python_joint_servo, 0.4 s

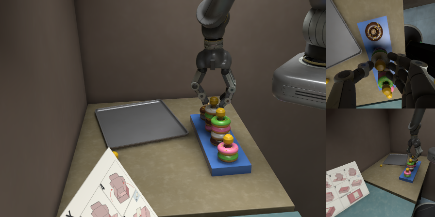R joints -67 20 -48 140 -143 -36 -21, 363 126 148, -3 -2 -100, -89 -45 3, 38, tips 0 -31 176, 30 27 178, 0 31 179, -30 27 178. Torso joints 809. Camera -207 1144 629, 56 -72 -40, -80 -60 -3
arm.servo_j([-1.173, 0.341, -0.829, 2.452, -2.490, -0.629, -0.371])
arm.gripper.move(0.038)
arm.move_thumb(0.000, -0.031, 0.176)
arm.move_index(0.030, 0.027, 0.178)
arm.move_middle(0.000, 0.031, 0.179)
arm.move_ring(-0.030, 0.027, 0.178)
torso.move(0.809)

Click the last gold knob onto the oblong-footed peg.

arm.servo_j([-1.188, 0.330, -0.845, 2.451, -2.505, -0.639, -0.353])
arm.gripper.move(0.041)
arm.move_thumb(0.000, -0.033, 0.176)
arm.move_index(0.030, 0.031, 0.178)
arm.move_middle(0.000, 0.031, 0.178)
arm.move_ring(-0.030, 0.031, 0.178)
